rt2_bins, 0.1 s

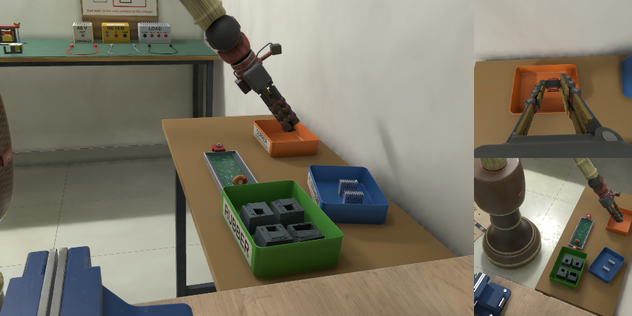R 871 89 86, 62 8 -78, 12 -99 0, 33. Camera 580 -1002 451, 14 91 -40, 99 -13 4

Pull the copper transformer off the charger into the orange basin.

0 130 128 120 128 128 128 255
